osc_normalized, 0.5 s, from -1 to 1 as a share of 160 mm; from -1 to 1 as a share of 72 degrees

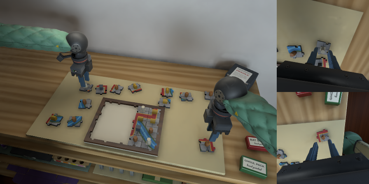R 573 -456 96, 0 0 -100, -98 -21 0, 34. L 737 115 56, 0 0 -100, 100 2 0, 34. Camera 77 -316 733, 69 18 -70, 27 -96 2

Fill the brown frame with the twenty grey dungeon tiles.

[0.000, 0.000, 0.000, 0.000, 0.000, 0.000, 0.39, 0.000, 0.001, -0.083, 0.000, 0.000, 0.000, 0.39]
